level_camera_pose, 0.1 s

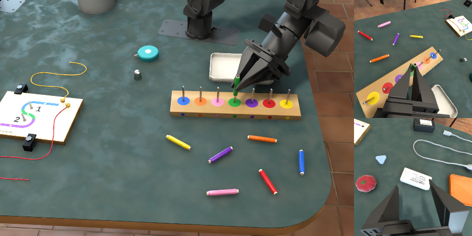R -613 533 837, -3 72 -70, -92 -29 -26, 75. L 110 572 640, -59 63 -51, -68 -4 74, 9. Camera 1417, -1 72 69, 100 2 0
R347633459497572430408471474075 L528643410441563449432496574009

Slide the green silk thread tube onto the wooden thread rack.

L528646411443567452433496574000
